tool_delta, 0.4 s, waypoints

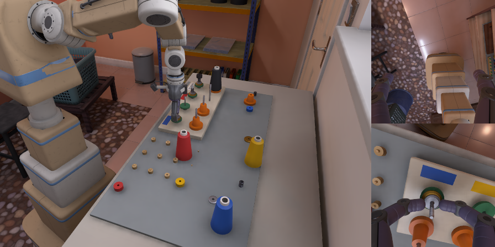R -34 566 797, 0 100 0, 9 0 100, 19, tips 0 -19 130, 0 16 131. L -426 423 1319, 0 100 0, 82 0 -58, 126, tips 0 75 146, 0 -74 147. Base. Camera 1480, 0 60 80, 100 0 0

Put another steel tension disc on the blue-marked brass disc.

R500500489500500500517t500491500i500512500 L500500500500500500500 B500500500
